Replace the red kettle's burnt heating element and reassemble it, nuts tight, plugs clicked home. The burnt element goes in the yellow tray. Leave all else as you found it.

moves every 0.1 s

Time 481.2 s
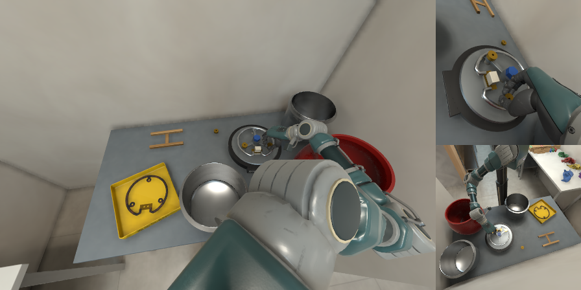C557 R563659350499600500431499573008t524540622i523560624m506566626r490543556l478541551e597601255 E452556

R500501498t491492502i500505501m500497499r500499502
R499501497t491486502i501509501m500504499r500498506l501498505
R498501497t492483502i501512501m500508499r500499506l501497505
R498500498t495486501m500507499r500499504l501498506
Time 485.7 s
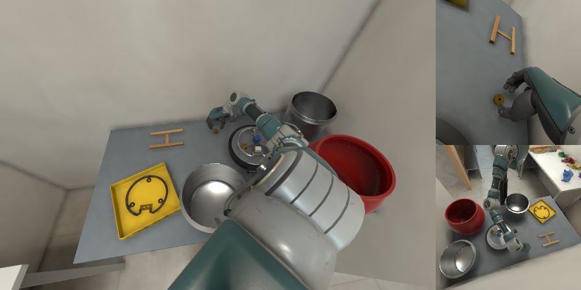C557 R500673390500600500401500515038t515520625i524573626m506573625r490540566l478539560e557607317 E452556

hold
hold
R499506498t500501500i500499500m500499500
R499512498
R499516497
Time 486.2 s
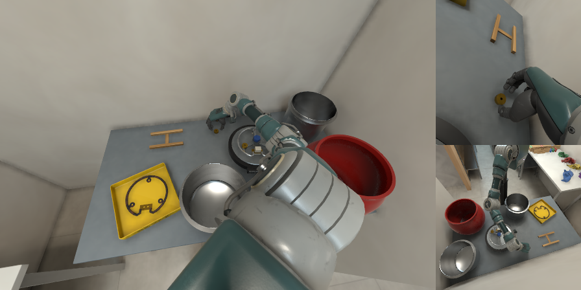C557 R499675390500600500401500515037t515521625i524573626m506572625r490540566l478539560e556608317 E452556

R500515498
R500510498
hold
hold
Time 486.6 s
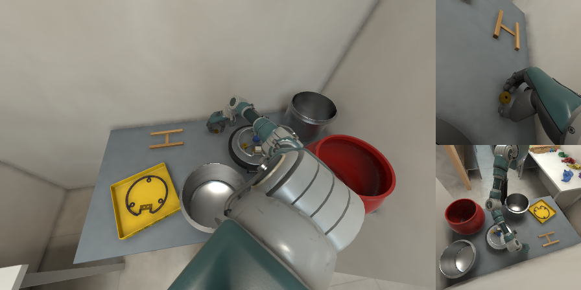C557 R499680389500600500401500515036t515521625i524572626m506572625r490540566l478539560e554609316 E452556

Rt500504500i500496500m500497500
Rt500506500i500494500m500495500
Rt500506500i500494500m500495500
Rt500506500i500494500m500495500
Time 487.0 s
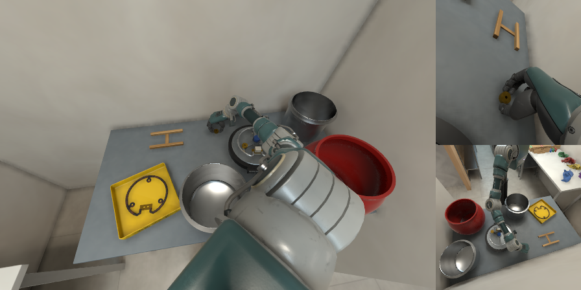C557 R499680389500600500401500515026t515526625i524567626m506568625r490540566l478539560e554609316 E452556

Rt500505500i500495500m500495500
Rt500503499i500498499m500499499
Rt501509497i499496498m500498498r500500498l500501498
Rt501514496i499493498m500496498r500500497l501500497
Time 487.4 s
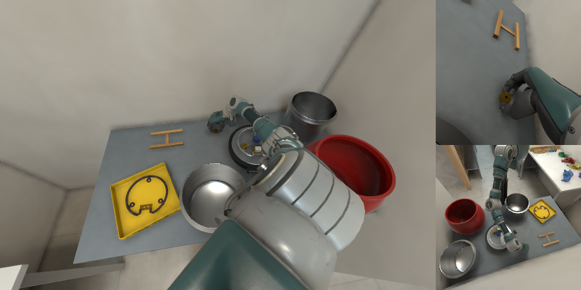C557 R499680389500600500401500515021t515529624i524565625m506565624r490540565l478539559e554609316 E452556

Rt501514496r500500497l501501497
Rt501511497r500500497l501501497
Rt502508498r500500497
Rr500500497l500500498
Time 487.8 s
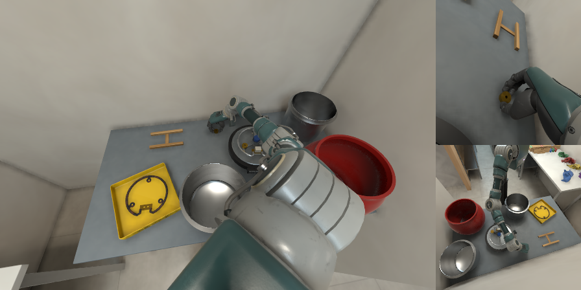C557 R499680389500600500401500515020t515530624i524565626m506565625r490540561l479540555e554609316 E452556

Rr500500497l500500498
R500497498m500497499l500500498
R500490498r500501497l500501498
R501481498500499500500
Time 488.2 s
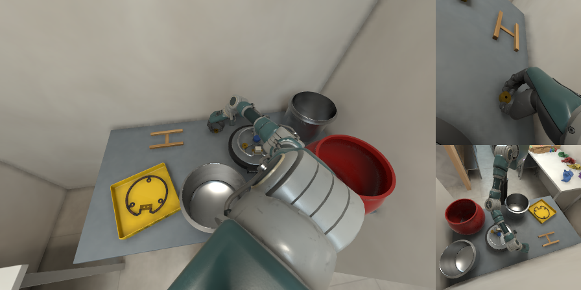C557 R499678389500600500401500515020t515529624i524565626m506564625r490541558l479541552e555609316 E452556

R503473498500498500500
R505469497500496500500r500501499l500501499
R511463496500492500500
R518458494500487500500t502511497i498492498m500496499r499501499
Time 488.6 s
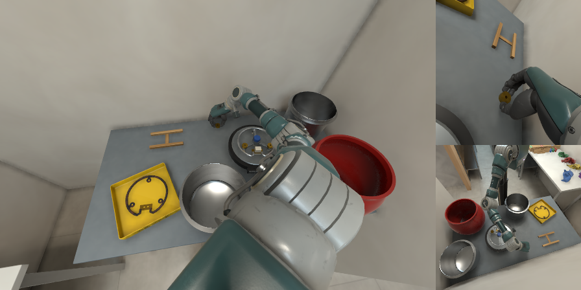C557 R503664389500600500400500506020t515529624i524565626m506564625r490542556l478542551e560605317 E452556

R527456492500480500500t502513496i498492497r499501499
R534458490500474500500i498491497
R543467488499468500500r500501500
R549477487499464500500m499495498
